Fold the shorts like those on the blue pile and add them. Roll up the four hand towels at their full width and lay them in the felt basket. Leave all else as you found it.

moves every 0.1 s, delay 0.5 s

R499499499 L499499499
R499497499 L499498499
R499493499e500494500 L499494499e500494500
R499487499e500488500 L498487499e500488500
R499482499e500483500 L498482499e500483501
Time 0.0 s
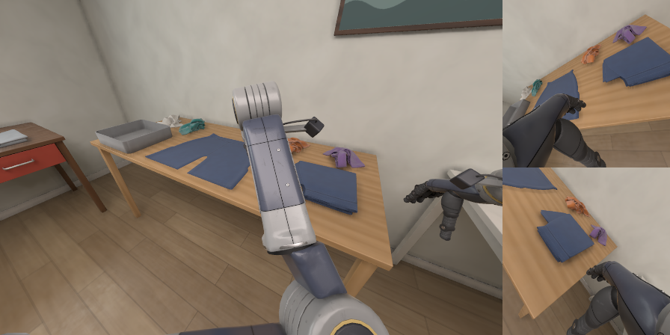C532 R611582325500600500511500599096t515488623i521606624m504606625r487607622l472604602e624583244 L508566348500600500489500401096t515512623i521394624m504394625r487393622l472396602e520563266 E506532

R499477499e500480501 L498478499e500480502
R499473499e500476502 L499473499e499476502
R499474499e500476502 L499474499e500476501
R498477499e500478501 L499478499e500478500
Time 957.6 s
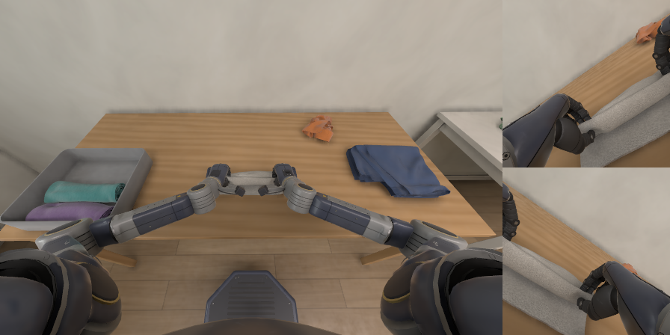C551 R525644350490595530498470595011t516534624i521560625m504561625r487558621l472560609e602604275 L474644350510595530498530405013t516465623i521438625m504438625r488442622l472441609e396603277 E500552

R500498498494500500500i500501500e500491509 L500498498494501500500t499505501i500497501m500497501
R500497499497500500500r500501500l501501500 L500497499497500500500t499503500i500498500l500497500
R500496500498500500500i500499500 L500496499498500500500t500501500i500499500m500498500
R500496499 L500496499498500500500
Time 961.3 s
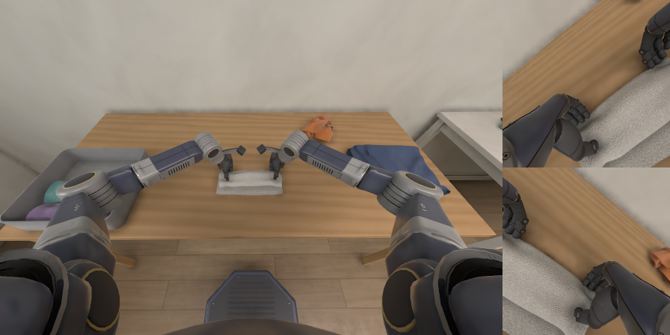C551 R524649362492596474493525597042t515518624i521575625m504575625r487574622l473576610e592588300 L475648361507596475493475403041t515482625i521425625m504427625r488427622l472425609e405587301 E500552

R501502500498500500500t501512497i500495499 Lt501489497i500506499m500504500r500504500l501504500
Ri500495499m500495500r500497500l500498500 L499503499498500500500t501489497i500506499m500504499r500503500
R500502500498500499500t500511497l500498500 L499503499498500500500r500503500l500502500
Rt500511497i500495499r500498500 Lt500489497m500504499l500502500
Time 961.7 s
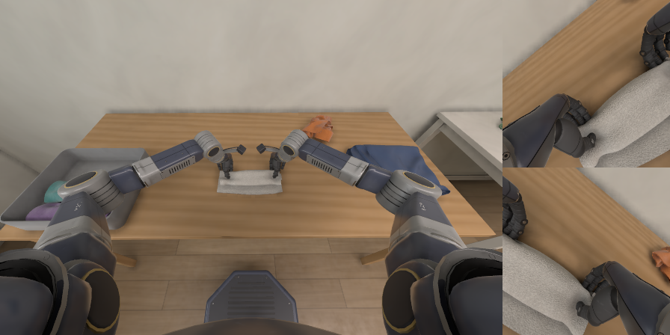C551 R524649362493596472493527596026t516528623i521567625m504571625r487569622l473571610e592588301 L475649361508596473492473404023t516470623i521433624m504432624r488432622l472430609e406587301 E500552

Rm500496499r500498500l500498500 L499503498499500501500i500505499r500502499
Rt500512497m500496499 L499503498t500491498m500503500r500502499l500502500
Ri499495499m500495499l500498500 Lt501489497i500505499m500503500
Rr500499500 L499503498500500500500t501488497i500506499m500504500r500502500
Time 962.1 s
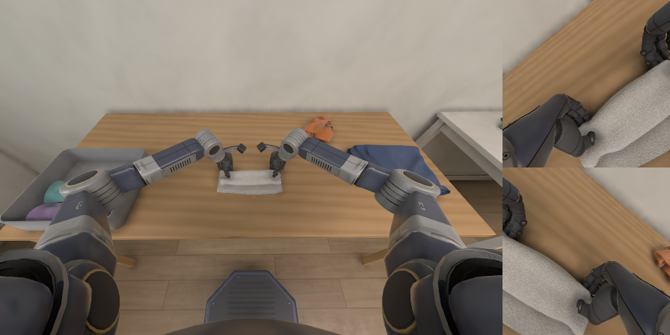C551 R524649362492595470493530595020t516531623i521565624m504568624r487565622l473567610e591588301 L475649361507595470492471405018t516468623i521436624m504435624r488436622l473435609e407587302 E500552

Rt500512497i499494499r500498500 Li500506498r500502500l500501500
Rm501495499l500499500 Lt500488496i500507498m500505499r500503500l500502500
Rl500499500 Lt500488496
Rt501513496i500494498m501495499r500498500l500498500
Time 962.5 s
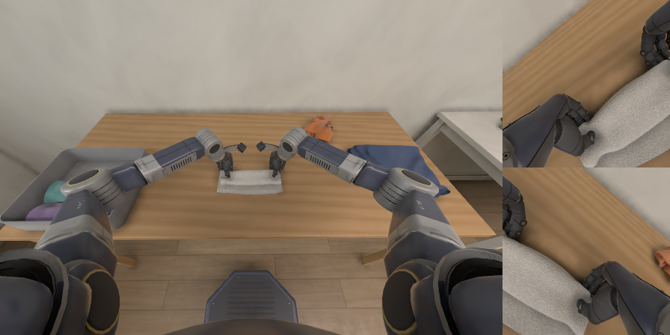C551 R524649362493595468493531595019t516532623i521563624m504567625r487563622l472565610e590587302 L475649361507595469492469405016t516467623i521437624m504436624r488438622l473436609e407587302 E500552

hold
Ri500493498
hold
R501501498503500500500 L499502497502500501500
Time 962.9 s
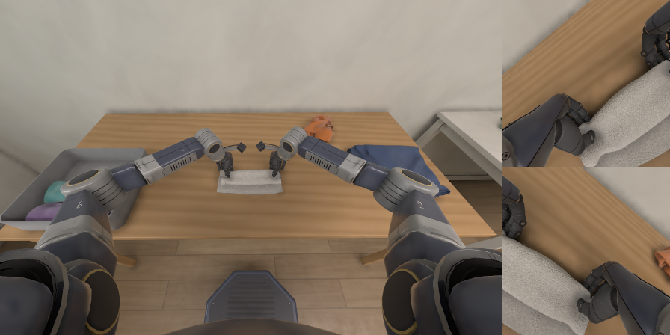C551 R524649362493595469493531595016t516533623i521562625m504565624r487561622l472563610e590587302 L475649361507595469492470405013t516466623i521439624m504437625r487440622l473439609e407587302 E500552

R501498496508501500500t501513496m500497499 L499499496507499500500
R501495495511501500500r500499499l500499500e511501491 L499496494511499500500
R501494495512501500500 L499494494512499500500t501488497l500501500
R501493495512501501500 L500494495512499499500i500506499m500504499r500502500
R500492495512501501500r500499500 L500493495511499499500
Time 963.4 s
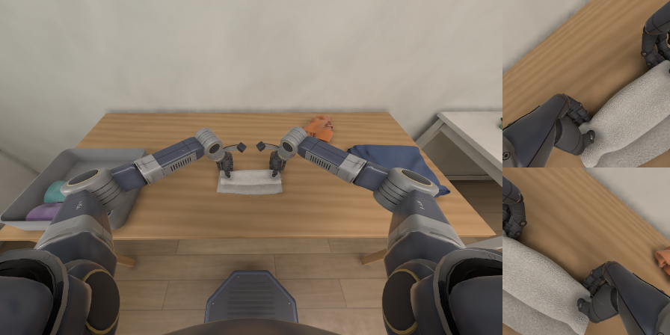C551 R524649362493595469493530595014t516533623i521561624m505563624r487560622l472562610e590587302 L475649361507595469492470405012t516466623i521439624m504438625r487440622l473439609e407587302 E500552

R500491494512501500500 L500491494512499500500t500490497i499507498r500502500l500501500e491503490
R500490491512501501500m500496499 L500490491513498500500t500489497i499508498m501505499r500502500l500502500e491504489
R500490490513501501500 L500489489513498499500t500489496r500502500
R500489489514501501500 L500489489513499499500
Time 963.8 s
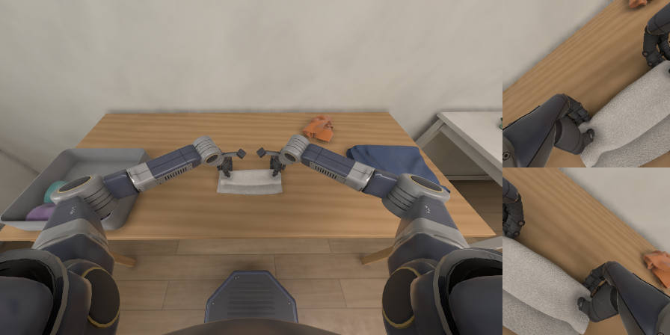C551 R524647361492598484494515599011t516535623i521561624m505563624r487560621l472561609e595588298 L475647360508598484493485401009t516463622i521439624m504439625r487441622l472440609e403588298 E500552

R500490489514501501500t501511497r501499500e506510485 L500491489513499500500t501489496i500509497m500506498r500503499l500502500
R500493488513502500500l500499500 L500493489514499500500
R500495488514502500500i500493498 L500494489514499499500
R500495488514501501500r500498500 L500495488514499499500t501489496
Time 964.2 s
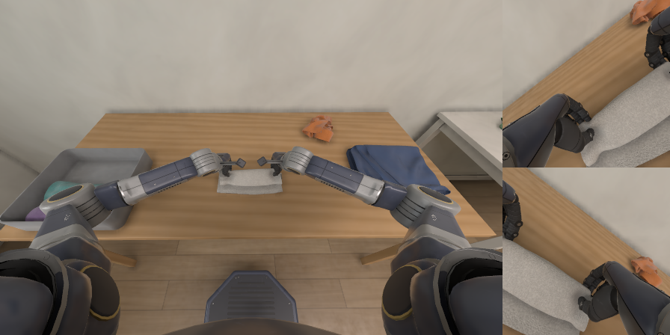C551 R524643358491600503495497600011t516536622i521561624m505563624r487559622l472561609e599591292 L475643357509600503495504400008t516462623i521440625m504439625r487442622l472441609e399590293 E500552

R500496488514501501500m500495498 L500496488514499499500e498514480
R500498488513501501500i499492498l500499500 L500498489513499499500
R500500489512501501500 L500500489513499500500
R501501489512501500500t500510496m500494499 L500501489513499500500
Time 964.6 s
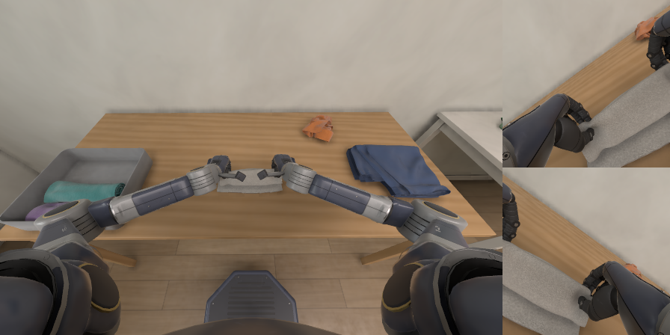C551 R524639355491597524497476597010t516538623i521561624m504563625r488559622l472560609e602596285 L475639354509597524497524403007t516461623i521440625m504439626r487445622l472444609e396596286 E500552

R500501487511501500500r500498499e500509482 L500502488511499499500
R500503484508501500500t501511496e501505486 L500503485507499499500
R500505482504500500500l500499500 L500504483504499500500
R500506482502500500500i500492498 L500506482
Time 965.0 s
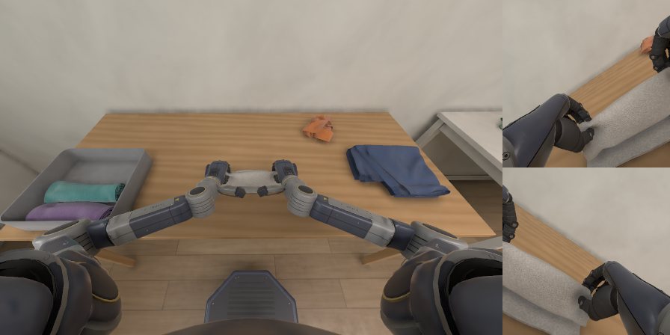C551 R524637351490590543499457590009t516538623i521561625m504563625r487558622l472559609e603604274 L475637350510590543499543410006t516461622i521440625m504439626r487445621l472444609e395603277 E500552

R500508483499500500500m500494498 L500508483499500500500
R500509483497500500500 L500509484497501500500
R500508485496500500500t501512496i499492497r500498500 L500508486496501500500
R500507488497500500500i499492497l500499500 L499507488497500500500
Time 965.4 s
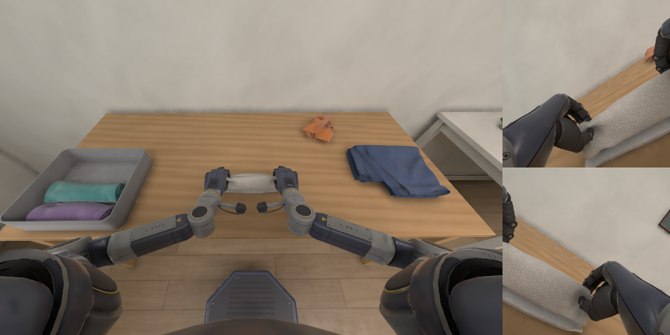C551 R524639345490583555501445583009t516538622i521561625m504562626r487557622l472559609e603608266 L475638345511583555501555417006t516461622i521440625m504439626r487445621l472444609e395608268 E500552

R501504492498500500500 L499504492498500501500
R501501496i500492497m500494498 L500501496
hold
L500500499
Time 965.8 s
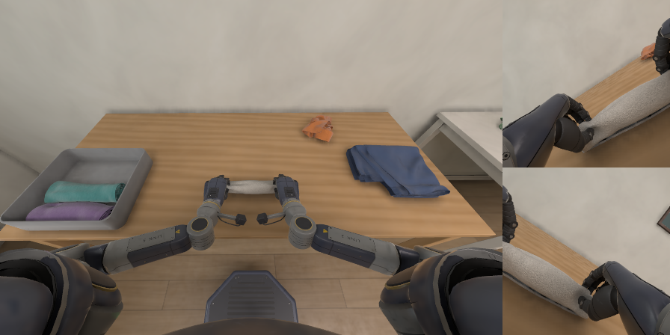C551 R524642339490583554501446584008t516538623i521560625m504562626r487557621l472558609e604609262 L475642338511583554500554416006t516461622i521440625m504439626r487445621l472444609e394608265 E500552

hold
R500500499502500500500t501513496 L499500499502499499500
R501500499507501500500 L499500499507499499500
R501500498511501500500 L499500498511499500500
R501500498512501501500i499491497r500499500 L499500498512499500500
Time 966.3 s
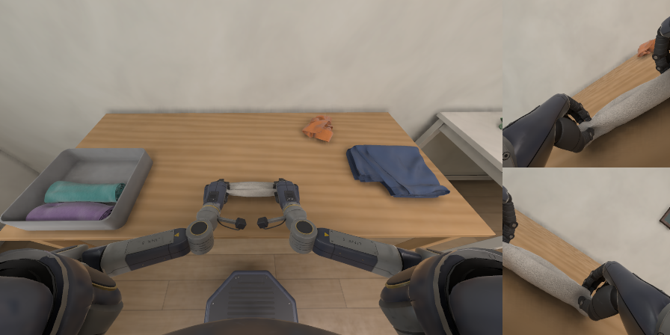C551 R524644335490585551501448586008t516537623i521560625m504561626r487556622l472557609e604608261 L475644335510585551499552414006t516461622i521440625m504439626r487445621l472444609e393608264 E500552

hold
R501499500496500500500 L499499500496500500500
R501499500489499499500 L499499500489501500500
R501498500487499499500l500499500 L499498500487501501500
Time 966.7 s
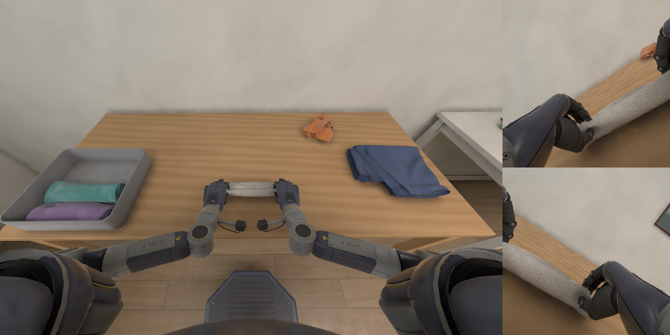C551 R524643335490581557501443582008t516538623i521560625m504561626r487556622l472557609e604609261 L475644335510581557501557418006t516461622i521440625m504439626r487445621l472444609e394608263 E500552

R501498500488499499500t500511497i500492498l501500500 L499498499488501501500t500490497
R501499499489499499500t500505499i500495499m500496499r500501500l500502500 L499499499489501500500t500496499i499505499m500504499r500498500l500497500
R501499499489499499500t499499500i500499500m500498499r500504500l500505500 L500500499490501500500t499502501i500501500m500501499r500495500l500495500
R501499499490499499500t499497500i500501500m500499499r500505500l500505500 L500499499490501501500t499504501i500500501r500495500l500494500e499495511
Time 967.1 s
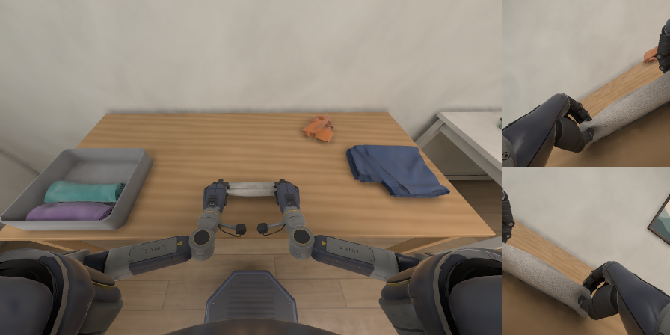C551 R524643336490580559502440580008t516538623i521560625m504561626r487556622l472557609e604609260 L474643335510580559501560420006t516461622i521440625m504439626r487445621l472444609e394609262 E500552

R500499499490499500500t499496500i500502500m500501499r501507499l500506500 L499499499490501501500t499506501i500498500m500498499r500494500l500494500
R500500499491499500500t499497500i500502500r500504500 L500500499491501501500t499505501i500498500
R500500499492499499500t499498500i500502500r500502500 L500500499492501500500i500498499
R500499499492499499500 L500499499492500500500i500498500m501499501
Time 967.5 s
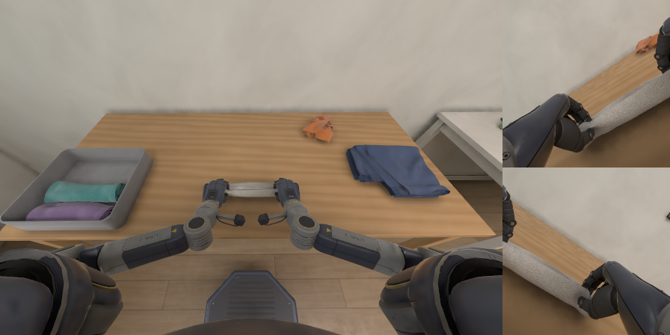C551 R525643335490589544500455590009t516536624i521559625m504561626r487556622l472558609e605608262 L474643335511589544499545411008t516462623i521440625m504440626r487444621l472442609e393607264 E500552

R500499499491500500500t499498500i500504500m501502500r500502500l500502500 L500499499491500501500t500501500i500496500m501497501r500498500l500498500
R500500499490500500500 L500500499490501501500t500500499i499496500
R500500499489499499500t499496499i500506500m501505500r500504500l500504500 L500500499489501500500t500502499i499494500m500495500r500496500l500496500
R500500499490499499500t500498500m500504500e500491515 L501500499490501500500
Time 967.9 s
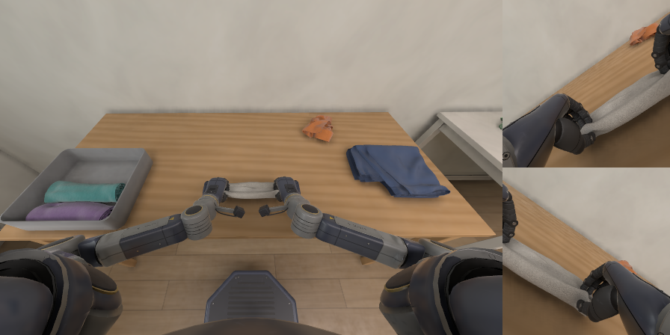C551 R525643334490595531498469595016t515531625i521562625m504562625r488563622l472564609e605606265 L474643334510595531497531405016t515469625i521439625m504438625r487438621l472436609e393605268 E500552

R500499498493499500500t500499500 L500499499493501501500m500496500
R500497499496499500500 L500498499496501500500
R500496499497500500500i500501500m499501500 L500497499497500500500t500501500r500499500
R500496499 L500496499498500500500m499499500
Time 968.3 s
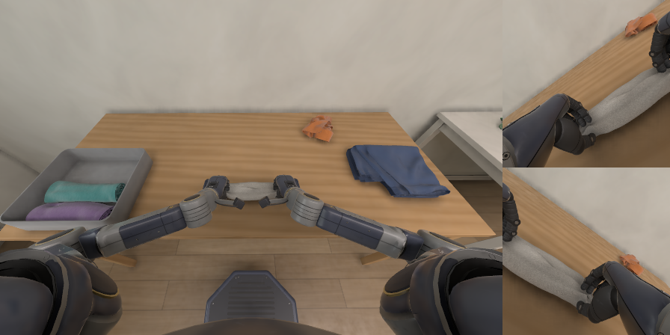C551 R525643334490598517497483598021t515529625i521565625m505564625r487564622l472566609e604605270 L474644333509598517496517402020t515470625i521435625m505435626r487436621l472434609e393604272 E500552

R500496500 L500496499i501500500
R500496500i500499500 L500495500501500500500m499500500
R500495500501500500500i500498500m500499500 L500495500i501501500m500501500e499497504
R500494500502500500500m500498500 L500495500502500500500i500502500
